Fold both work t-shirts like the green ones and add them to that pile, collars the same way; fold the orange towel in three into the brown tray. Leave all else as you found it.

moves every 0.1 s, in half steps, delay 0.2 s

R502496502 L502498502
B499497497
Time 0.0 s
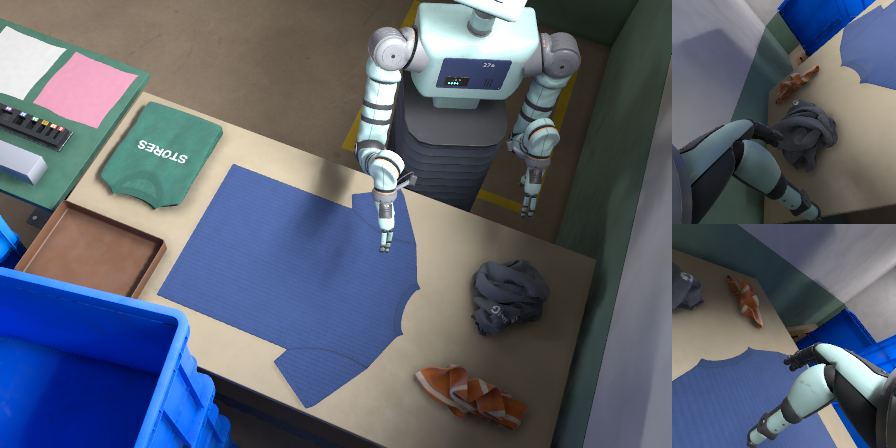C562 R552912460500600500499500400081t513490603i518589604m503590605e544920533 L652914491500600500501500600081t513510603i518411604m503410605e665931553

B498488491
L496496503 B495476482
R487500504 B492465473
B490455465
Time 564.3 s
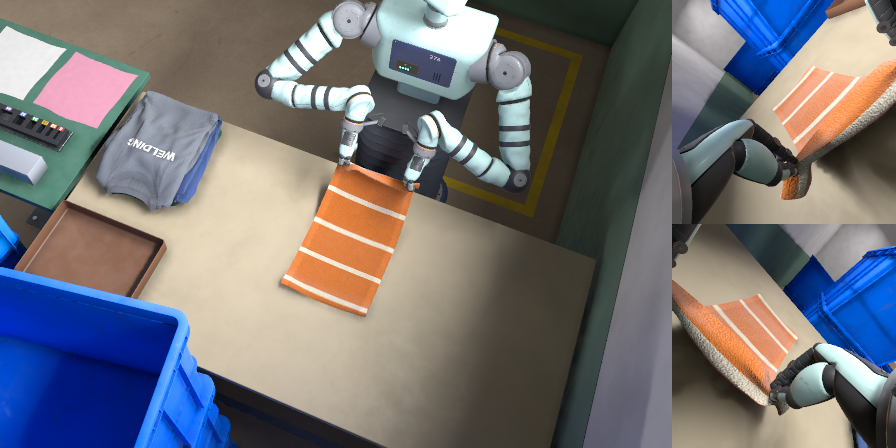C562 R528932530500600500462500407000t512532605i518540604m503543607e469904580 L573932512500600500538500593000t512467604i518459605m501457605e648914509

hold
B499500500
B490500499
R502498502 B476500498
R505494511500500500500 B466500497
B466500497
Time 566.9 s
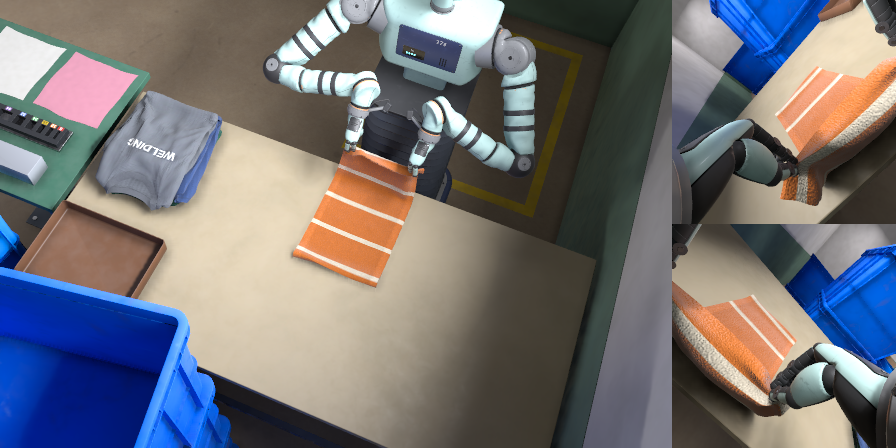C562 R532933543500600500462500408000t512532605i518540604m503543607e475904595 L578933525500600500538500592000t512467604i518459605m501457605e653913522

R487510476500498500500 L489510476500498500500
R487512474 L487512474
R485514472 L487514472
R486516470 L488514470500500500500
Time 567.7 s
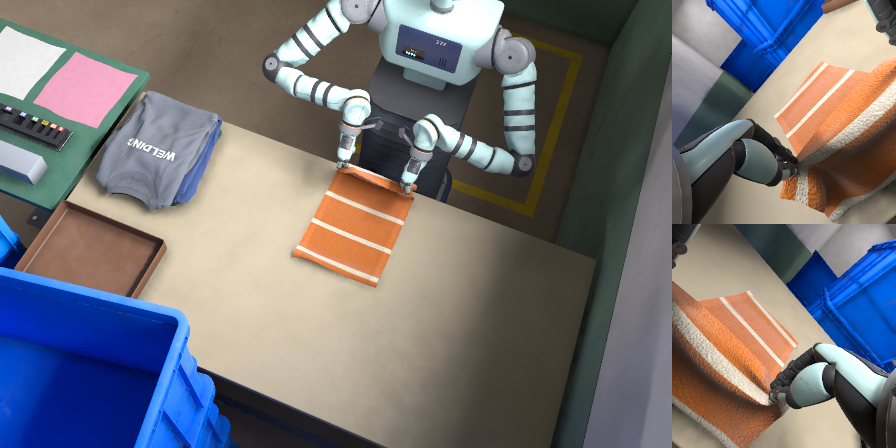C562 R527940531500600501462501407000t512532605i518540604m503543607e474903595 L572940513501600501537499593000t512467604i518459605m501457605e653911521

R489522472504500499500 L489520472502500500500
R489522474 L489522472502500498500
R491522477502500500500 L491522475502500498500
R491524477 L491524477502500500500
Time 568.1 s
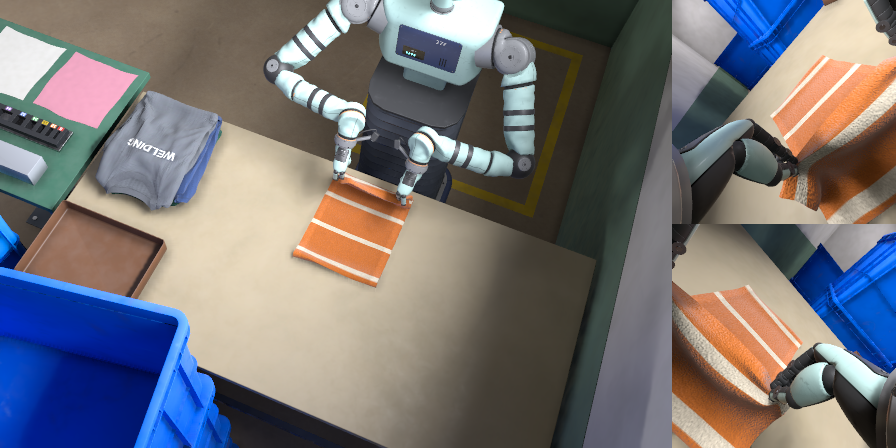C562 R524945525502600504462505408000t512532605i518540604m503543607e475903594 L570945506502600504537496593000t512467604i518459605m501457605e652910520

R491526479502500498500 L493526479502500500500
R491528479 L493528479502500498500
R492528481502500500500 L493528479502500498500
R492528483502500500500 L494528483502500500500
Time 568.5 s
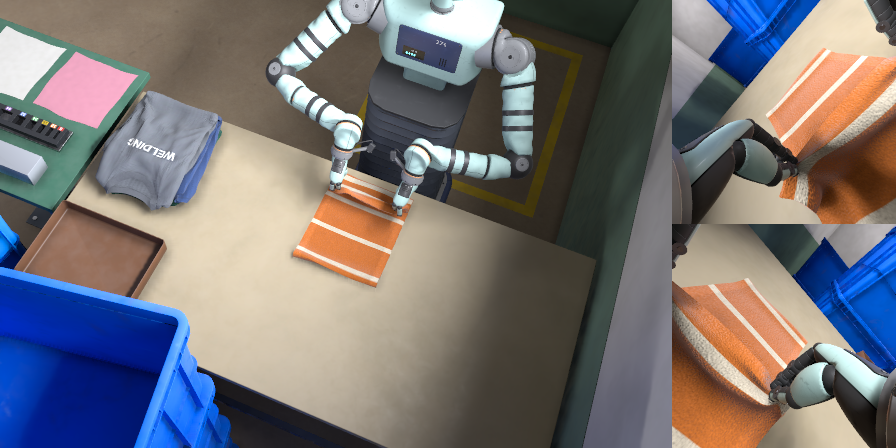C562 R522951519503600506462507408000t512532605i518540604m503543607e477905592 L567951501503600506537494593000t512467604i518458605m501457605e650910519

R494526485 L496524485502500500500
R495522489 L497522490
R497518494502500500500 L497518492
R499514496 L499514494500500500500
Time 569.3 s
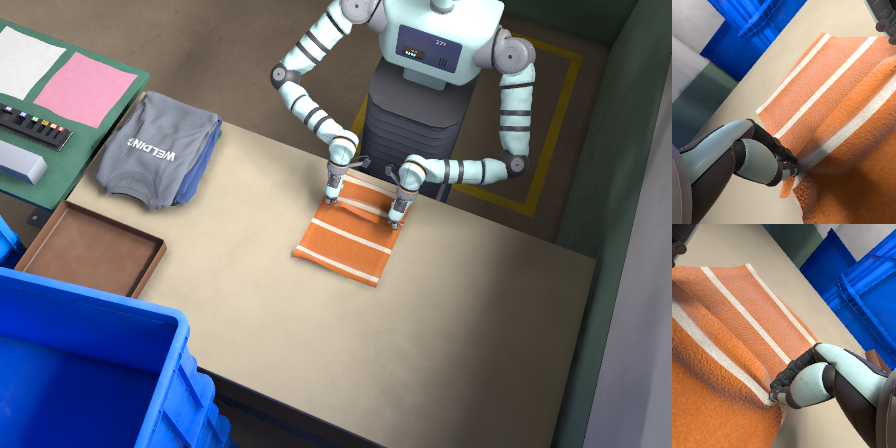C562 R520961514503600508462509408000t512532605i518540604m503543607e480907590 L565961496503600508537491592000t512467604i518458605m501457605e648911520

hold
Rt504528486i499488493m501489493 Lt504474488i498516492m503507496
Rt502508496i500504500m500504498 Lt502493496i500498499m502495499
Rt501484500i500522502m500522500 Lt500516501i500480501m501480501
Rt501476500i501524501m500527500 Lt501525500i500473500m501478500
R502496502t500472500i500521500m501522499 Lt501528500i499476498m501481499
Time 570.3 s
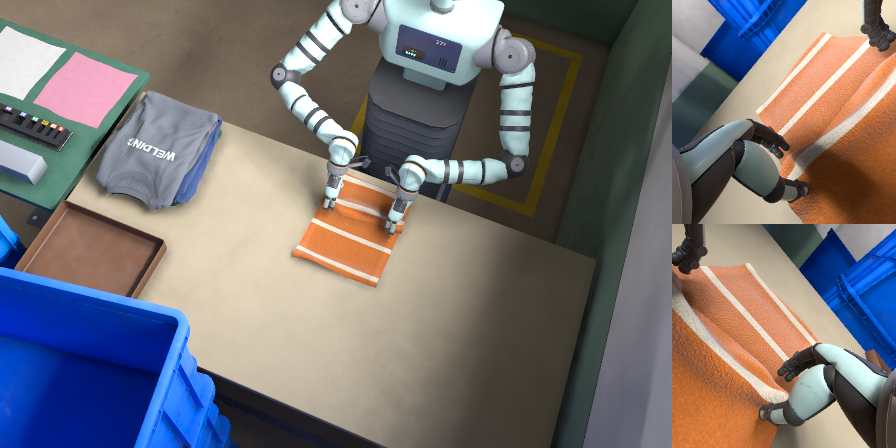C562 R519961514503600508462509408047t513509604i518567606m503569606e481907590 L565961495503600508537491592047t513491604i518431605m503432605e648911519

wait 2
R500496500 L502496500
L500494500
R500494500 L500494500
hold
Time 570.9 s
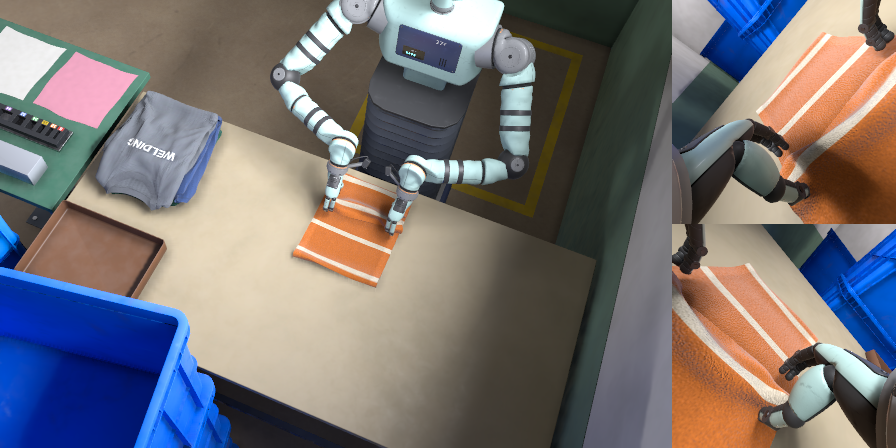C562 R519961514503600508462509408049t513509604i518569605m503570605e481907590 L565961495503600508537491592048t513491605i518430605m503430605e648911519

R500494500500498498500 L500496500
L500494498
R500496500
R500496500 L502496500
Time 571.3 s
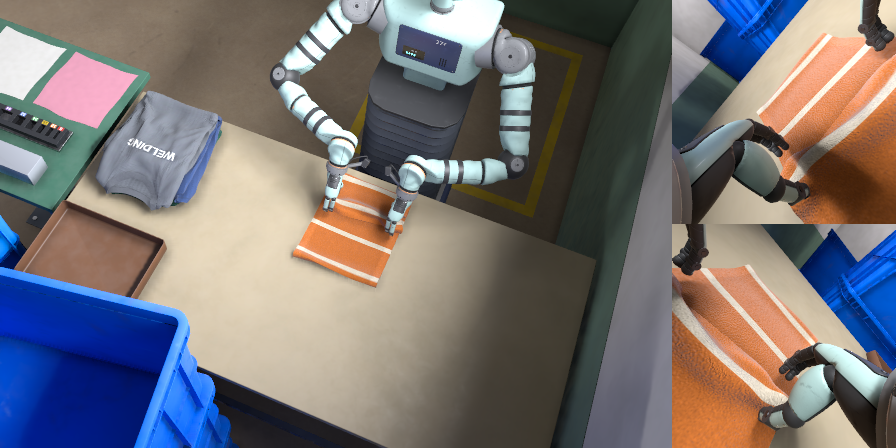C562 R519960513504600508463509408049t513509604i518569605m503570605e480907590 L565960495503600508537492592048t513491605i518430605m503430605e647911519

L502496500
R502494500
hold
R500496502 L500496502
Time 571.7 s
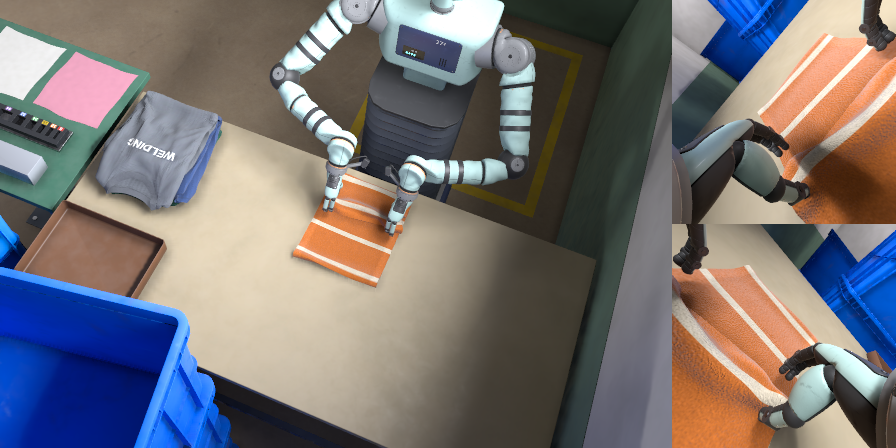C562 R519960513504600508463509408049t513509604i518569605m503570605e480907590 L565960494503600508537491592048t513491605i518430605m503430605e647910519

hold
hold
hold
hold
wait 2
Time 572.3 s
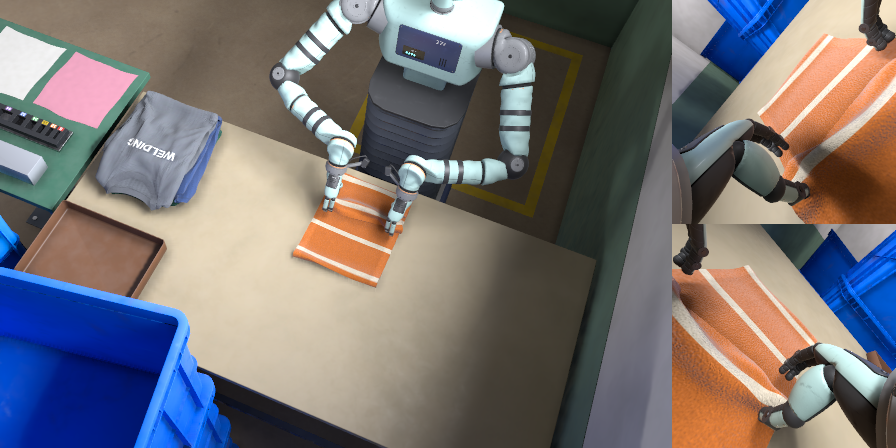C562 R519960513504600508463509408049t513509604i518569605m503570605e480906590 L565960494503600508537491592048t513491605i518430605m503430605e647910519

hold
R500486498498500502500 L500486500
R499476496 L500476496
R495466493496500501500e491482493 L501466492498500502500
R493460491496502501500 L499460490496500501500
R493460491496502501500 L497458488496500501500
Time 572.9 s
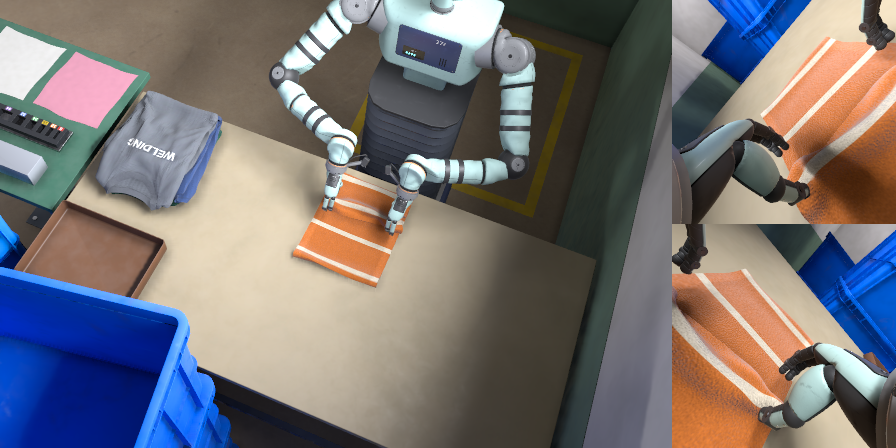C562 R519957512503600507463508407049t513509604i518569605m503570605e480906590 L565957494503600508537492592048t513491605i517430605m503430605e647909518

R495460491496500501500 L497460488496500501500
R495464493496500501500 L501466492
R495472495 L501472492498500502500
R498484498 L500484496
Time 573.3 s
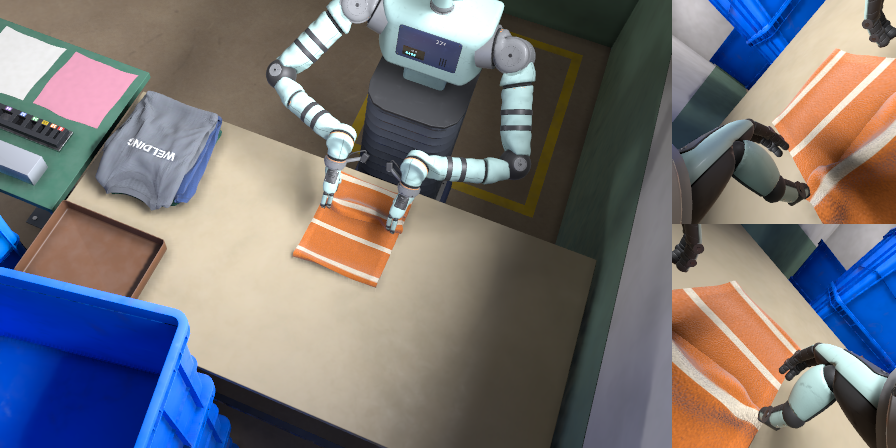C562 R517948510502600504462504407049t513509604i518569605m503570605e478902588 L564949491502600505537495593048t513491605i517430605m503430605e647906516

hold
hold
hold
R501502508498500502500 L503502508498500500500
R502508514 L504508513
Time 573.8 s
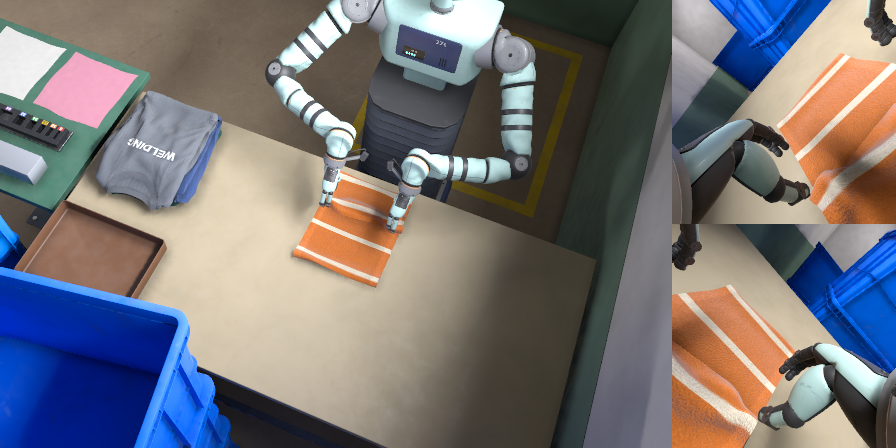C562 R516946509502600503462504408049t513509604i518569605m503570605e477900588 L564946490501600504537496593048t513491605i518430605m503430605e647905515

R504516521498500502500 L504516519498500502500
R503522523498500502500 L505520521496500501500
R504526521498500502500 L505524521496500501500
R502528518496500501500 L506528517496500501500
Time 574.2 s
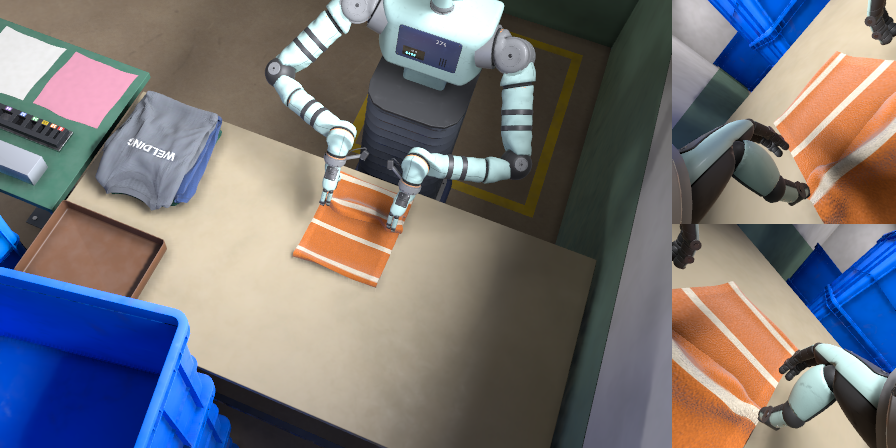C562 R517949512500600502462502407049t513509604i518569605m503570605e477902590 L565949492501600502537497593048t513491605i517430605m503430605e648907517

R502530514 L504530513
R503530510 L503530510
R503530506 L503530508
R503528504 L503528504e500504504
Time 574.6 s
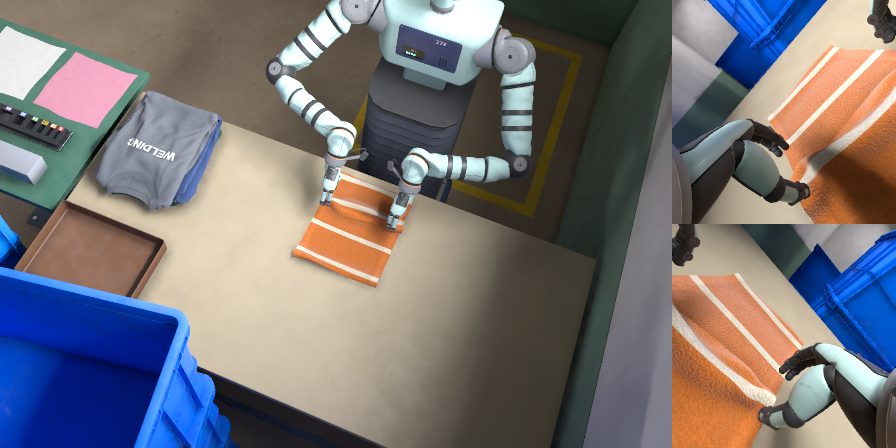C562 R517956515500600500462500407049t513509604i518569605m503570605e477906594 L566956495500600500537500593048t513491605i518430605m503430605e649911520

R502522502 L502522502e498502502
R502516502 L502516502e498504502
R502508502 L502508502
hold
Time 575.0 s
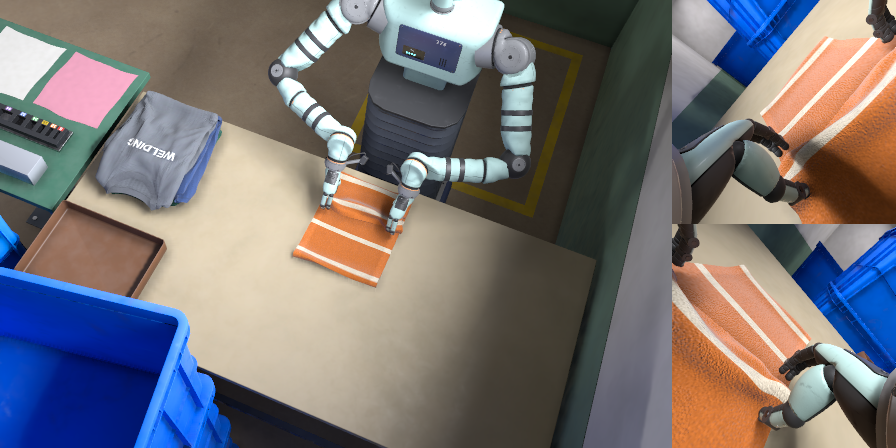C562 R517963516500600500462500407049t513509604i518569605m503570605e479909595 L566963496500600500537500593048t513491605i517430605m503430605e650913521

hold
Rt500504500i500497500m500497500 Lt500497500i500503500m500503500
Rt500506500i500495500m500495500 Lt500495500i500505500m500505500
Li500505500m500505500
Rt500505500i500495500m500495500 Lt500496500i500505500m500505500
Rt500504500i500495500m500495500 Lt500496500i500505500m500505500
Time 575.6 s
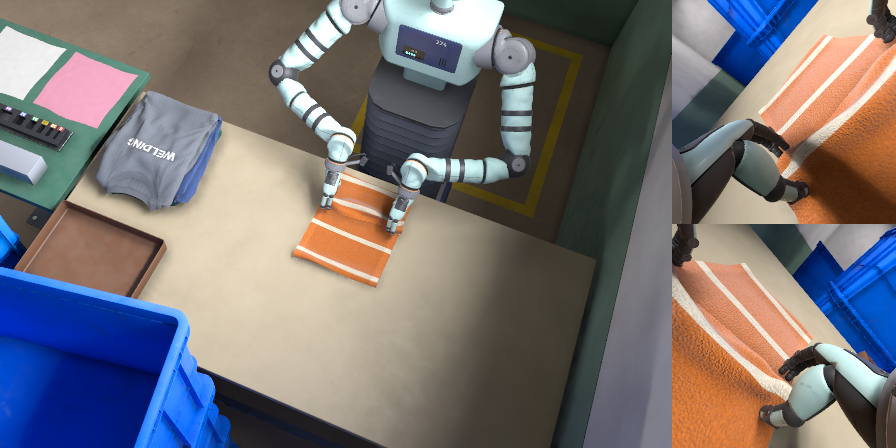C562 R517963516500600500462500407044t513511604i518567605m503568605e479909595 L566963496500600500537500593044t513489605i517433605m503433605e650913521

Rt500504500m500495500 Lt500496500i500505500m500505500
Ri500496500m500495500 Lt500496500i500505500m500505500
Rt500503500i500496500m500495500 Lt500496500i500505500m500505500
Rt500503500m500495500 Lt500495500i500505500m500506500
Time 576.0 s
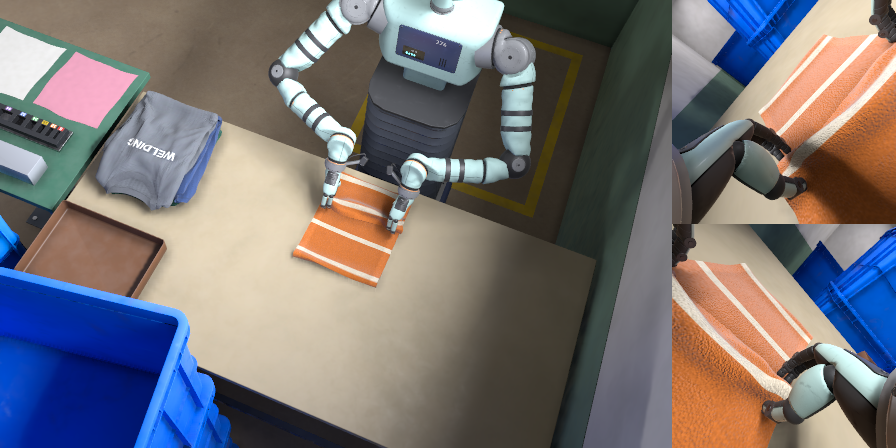C562 R517963516500600500462500407032t513517604i518561605m504561605e479909595 L566963496500600500537500593032t513484605i517439605m503439605e650913521

Rt500503500i500496500m500495500 Lt500495500i500505500m500506500
Rt500503500m500495500 Lt500495500i500505500m500506500
Rt500504500i500497500m500495500 Lt500495500i500505500m500506500
Ri500496500m500495500 Lt500495500i500505500m500506500
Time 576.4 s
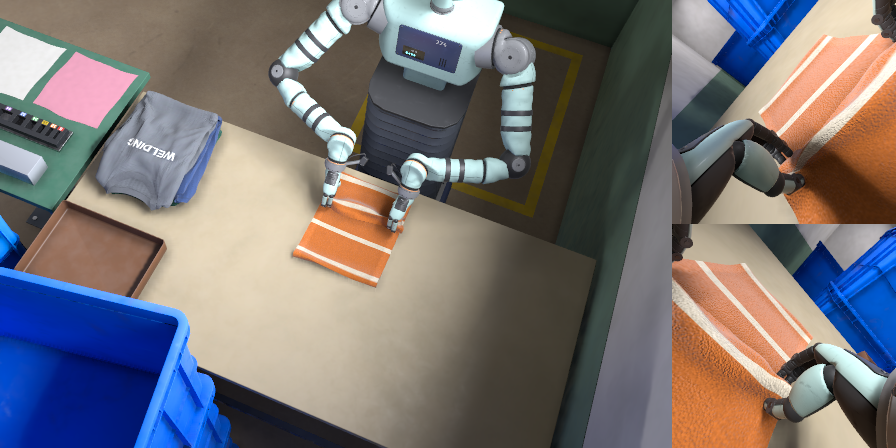C562 R517963516500600500462500407025t513520604i518557605m504556605e479909595 L566963496500600500537500593022t513480605i517445605m503445606e650913521

Rt499504500m500495500 Lt500495500i500505500m500506500
Rt499504500i500496500m500495500 Lt500494500i500505500m500506500
Rt500504500i500496500m500495500 Lt499494500i500506500m500506500
Rt500504500i500496500m500495500 Lt499493500i500506500m500507500
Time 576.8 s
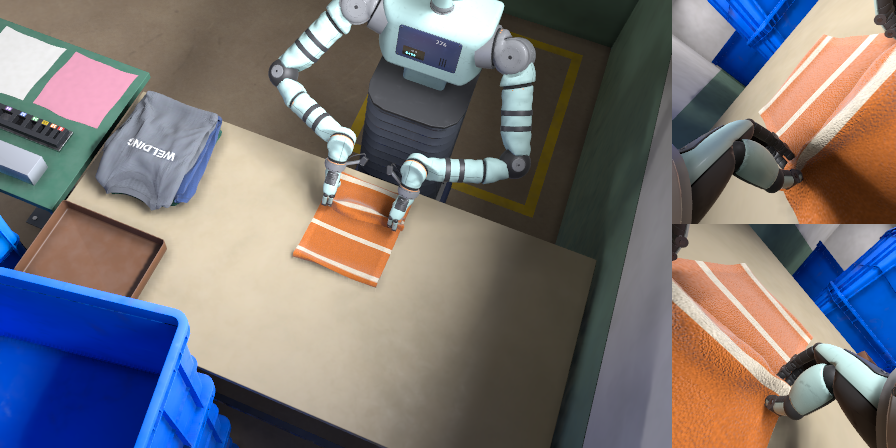C562 R517963516500600500462500407016t513523604i518553605m504550605e479909595 L566963496500600500537500593011t513475605i517450606m503452606e650913521

Rt500504500i500496500m500495500 Lt499493499i500506499m500507499
Rt500504500i500496500m500495500 Lt500492499i500507498
Rt500505500i500495500m500494500 Lt500491497
Rt500506500i500495500m500494499 Lt502479492i499512495m502508495
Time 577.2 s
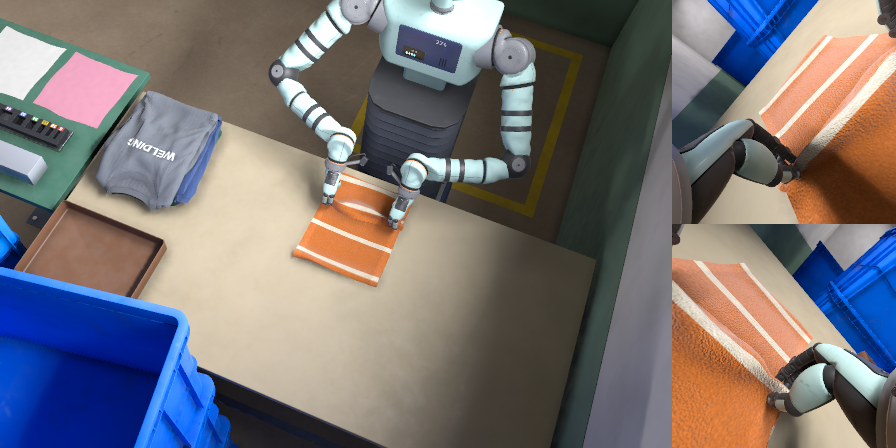C562 R517963516500600500462500407008t513527605i518549605m504545606e479909595 L566963496500600500537500593003t513471606i518455606m503457607e650913521

Ri500494500 Lt503469486i498519491m502512493
Rt501504499i500493499 Lt504466483i497521489m502514492
Ri500492498
Rt501513497i499494498m501495498
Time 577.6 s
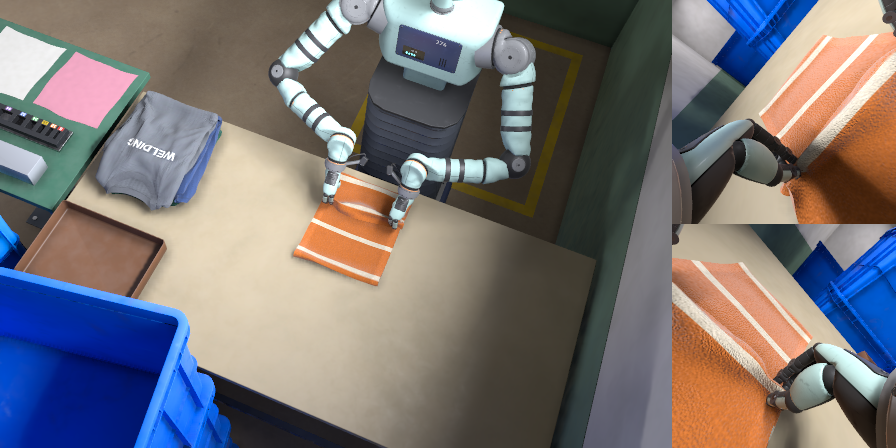C562 R517963516500600500462500407005t512526606i518546606m503542607e479909595 L566963496500600500537500593000t513470605i518458606m504458607e650913521

Rt502525492i498488495m501492495
Rt504535485i498483491m501488493
Rt505537483i498480490m501486492
hold
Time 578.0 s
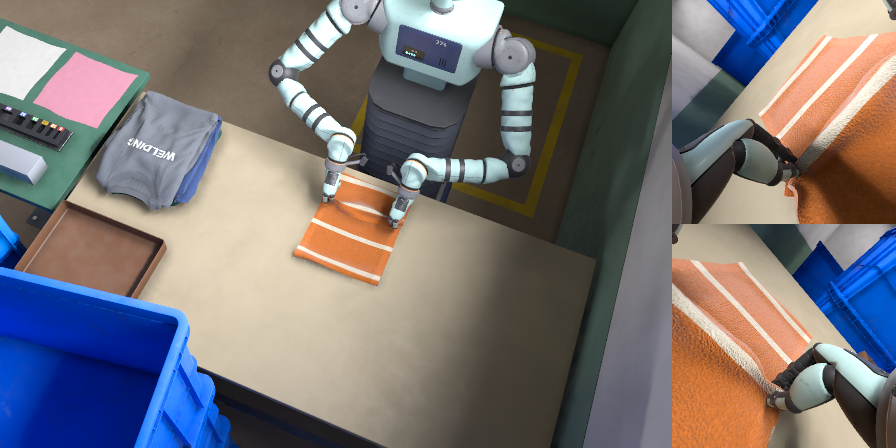C562 R517963516500600500462500407004t512526606i517542605m504542607e479909595 L566963496500600500537500593000t513470605i518458606m503459606e650913521

hold
hold
hold
Rt505537482i497480489
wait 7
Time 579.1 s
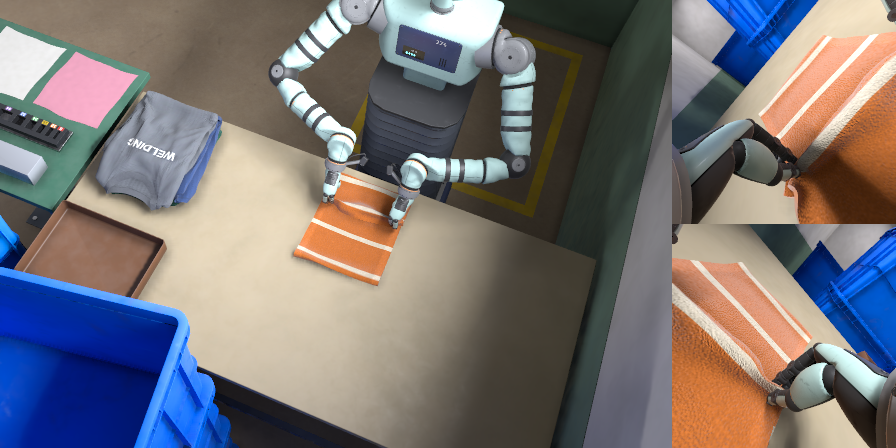C562 R517963516500600500462500407003t512527606i518542606m503543608e479909595 L566963496500600500537500593000t513470605i518458606m503459606e650913521

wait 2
R500490502496498503500 L500490500494500501500
R500482500489498505500 L500482500489500505500
R500476500483500506500t505536483e495498507 L502476500483500508500
R498474498479500507500e495500509 L502474498479500509500
R498476498477500509500e498504514 L500476496477500509500
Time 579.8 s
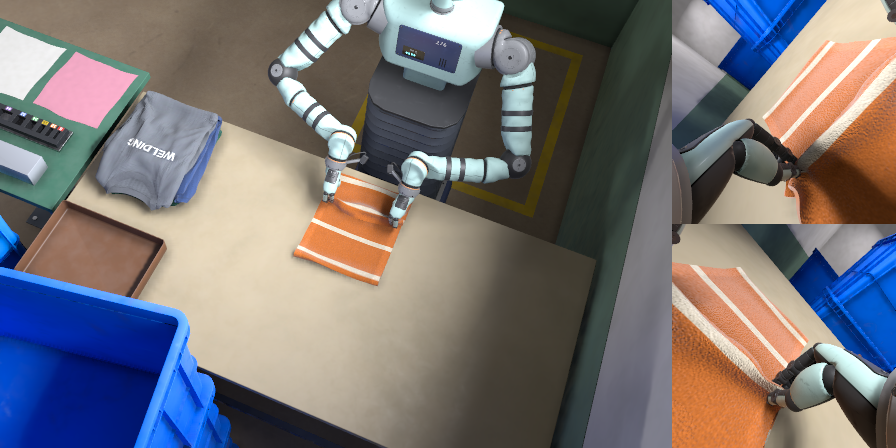C562 R517961515498600494463494407003t512527606i518543606m503543608e479909596 L566961496498600494537506593000t513470605i518458606m503459606e650913521

R498482498474500511500e502510516 L499482496474500511500
R497490496472500511500e504514517 L499490494472500511500
R497498496472500511500e506516515 L501498494472500511500
R499500496474500511500 L501500494472500511500
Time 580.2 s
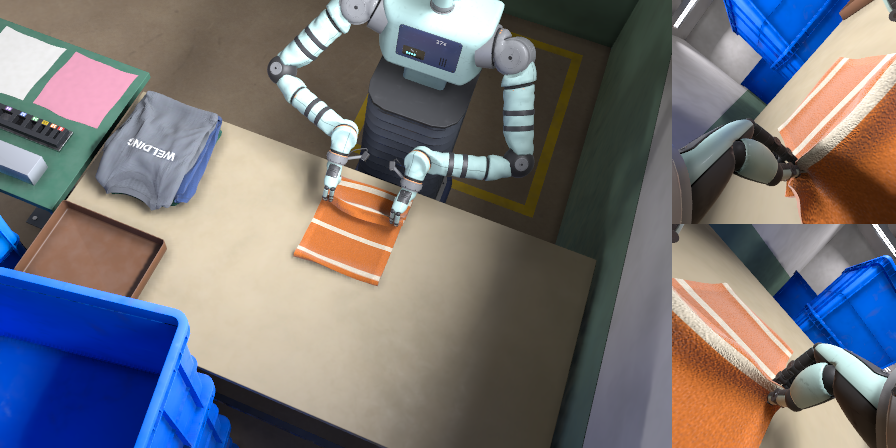C562 R516957514490596474464472411003t512528606i519543606m503543608e478911600 L565957494489596473536529589000t513469605i518458606m503459606e653915523

R499500496474500511500 L499502496474500511500
R499504496474500511500 L499504496476500511500
R499506496477500509500 L500504496477500509500
R499504496481500508500 L499504496481500508500e495506505
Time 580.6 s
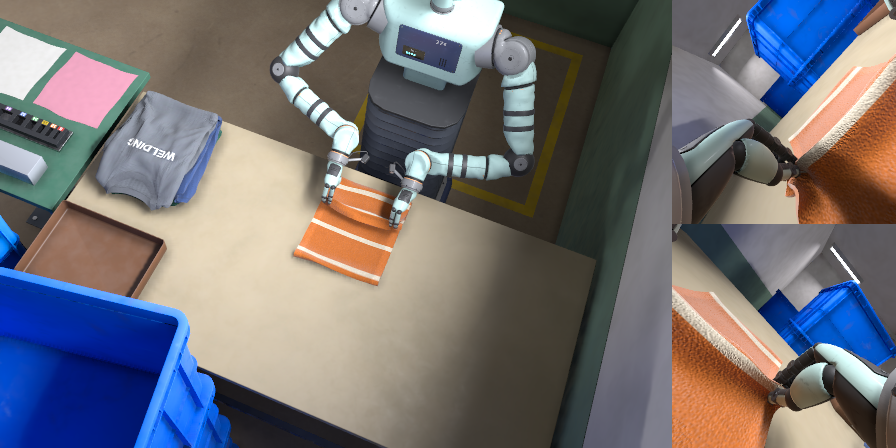C562 R515957512483589458467455417003t512528606i519544606m503543608e479914603 L565957492483589458534546582000t513469605i518458606m503459607e654917525

R500504498487500506500 L500506498487500506500
R500502500492500503500 L500502500494500503500
hold
hold
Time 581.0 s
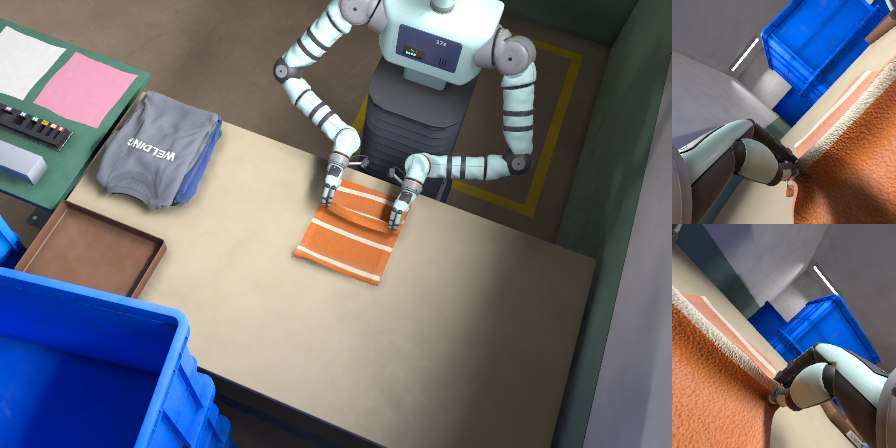C562 R515958511479582447470443424003t512529606i519544606m503544608e482917605 L564958490479582447531557576000t513469605i518458606m503459607e654918527

R500496502
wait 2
R501500504 L502500502
R503504506 L501504504
R505508509 L503508506
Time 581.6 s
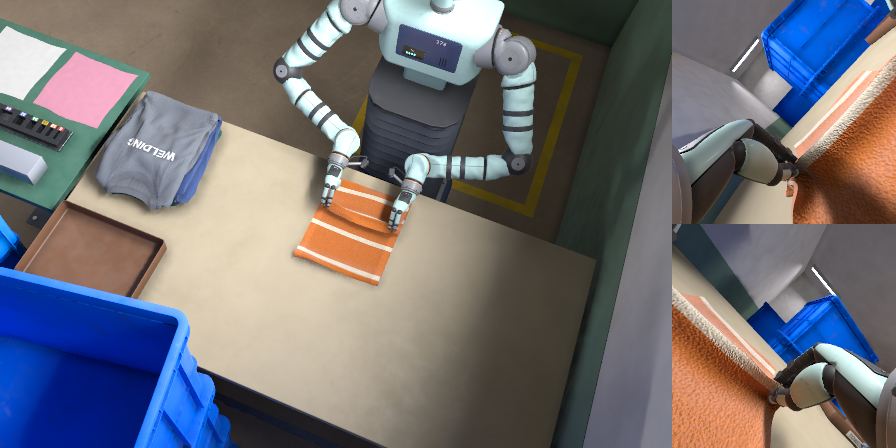C562 R514959511479582446470442424003t512529606i519544606m503544608e482917605 L564959490479582447531557576000t513469605i518458606m503459607e654919527

R507508511 L503510508
R508506513 L503508510
R508504513 L505504511
R508502515502502500500e500502502 L505502511
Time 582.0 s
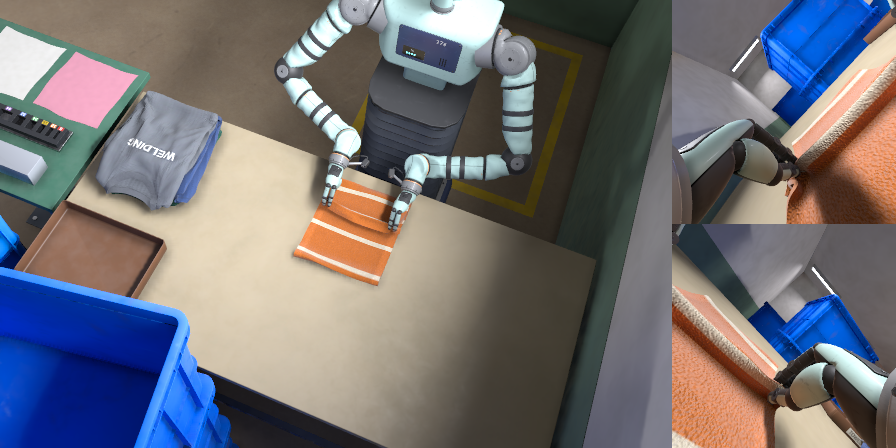C562 R515961512479582447470442424003t512529606i519544606m503544608e482918606 L564961492478582447531557576000t513469605i518458606m503459607e654920528

R508500517 L504500513
R508500519500500500500 L506500515
R510500519 L506498515
R510498519 L506498515e502500502
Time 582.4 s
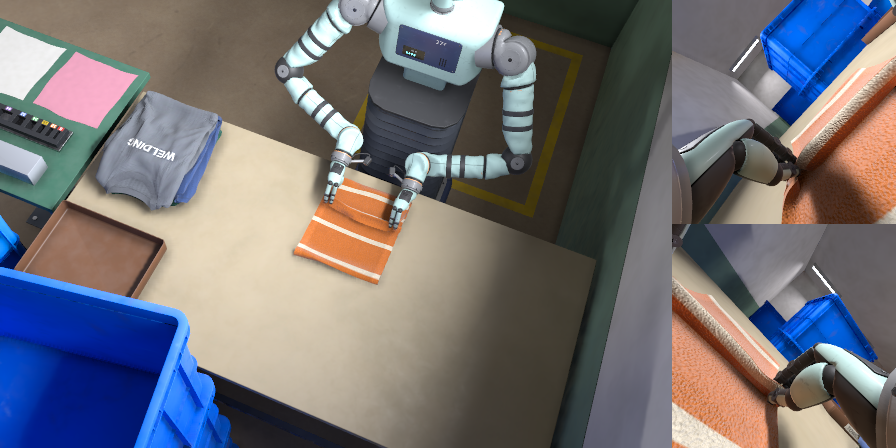C562 R517962516478582447469443424003t512529606i519544606m503544608e483919608 L565962495479582447531557576000t513469605i518458606m503459607e655921530

R508498517 L506498515e502500502
R506498515 L505498511e501502504
R505498511 L505498509e502504502
Le500502502
